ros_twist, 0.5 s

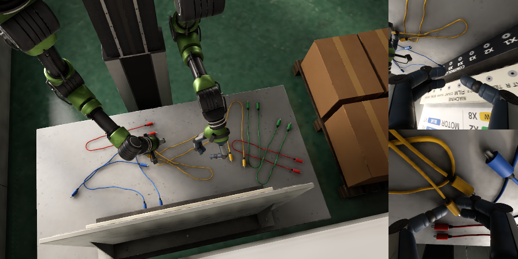R 224 -17 851, -21 -5 -98, 24 -97 0, 17, tips 0 -18 127, 12 13 129, -12 19 130. L 370 201 1061, 37 -37 -85, 71 71 0, 24, tips 0 21 129, 12 -20 131, -12 -20 131. Base. Camera 694 88 2153, -37 8 -93, 19 98 0

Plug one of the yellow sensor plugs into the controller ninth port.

right_twist: {linear: {x: 0.001, y: 0.001, z: 0.009}, angular: {x: 0.00, y: 0.00, z: 0.00}}
right_gripper: {position: 0.021}
right_thumb: {thumb_x: 0.000, thumb_y: -0.003, thumb_z: 0.002}
right_index: {index_x: 0.000, index_y: 0.011, index_z: 0.001}
right_middle: {middle_x: 0.000, middle_y: 0.000, middle_z: 0.000}
left_twist: {linear: {x: 0.000, y: 0.000, z: 0.000}, angular: {x: 0.00, y: 0.00, z: 0.00}}
left_gripper: {position: 0.024}
left_thumb: {thumb_x: 0.000, thumb_y: 0.000, thumb_z: 0.000}
left_index: {index_x: 0.000, index_y: 0.000, index_z: 0.000}
left_middle: {middle_x: 0.000, middle_y: 0.000, middle_z: 0.000}
cmd_vel: {linear: {x: 0.000, y: 0.000}, angular: {z: 0.000}}
